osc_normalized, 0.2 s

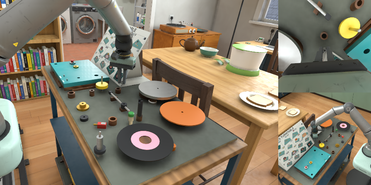R 593 185 856, 0 0 -100, -67 74 0, 13. Base. Camera 155 -609 1249, 51 74 -44, 85 -53 8

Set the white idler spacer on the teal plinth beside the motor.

[-0.104, 0.208, 0.154, -0.004, 0.009, 0.187, 1.00, 0.000, 0.000, 0.000]
